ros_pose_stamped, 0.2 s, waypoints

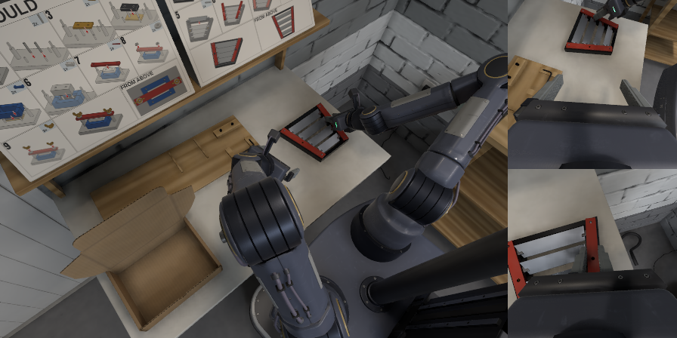R 430 -412 858, 66 -20 -73, -29 -96 1, 21. L 399 -74 977, 9 -70 -71, -99 -12 0, 110. Base. Camera 146 322 1755, 32 -36 -88, -70 -71 4
right_pose: {position: {x: 0.4302, y: -0.4116, z: 0.8578}, orientation: {x: 0.919, y: -0.136, z: 0.365, w: 0.057}}
right_gripper: {position: 0.0207}
left_pose: {position: {x: 0.3993, y: -0.0743, z: 0.9774}, orientation: {x: 0.693, y: -0.612, z: 0.286, w: 0.254}}
left_gripper: {position: 0.1100}
base: {forward: 0.0000, left: 0.0000, turn_left: 0.000}

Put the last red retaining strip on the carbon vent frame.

right_pose: {position: {x: 0.4305, y: -0.4116, z: 0.8548}, orientation: {x: 0.919, y: -0.136, z: 0.365, w: 0.057}}
right_gripper: {position: 0.0000}
left_pose: {position: {x: 0.3996, y: -0.0734, z: 0.9774}, orientation: {x: 0.692, y: -0.612, z: 0.286, w: 0.254}}
base: {forward: 0.0000, left: -0.0001, turn_left: 0.000}
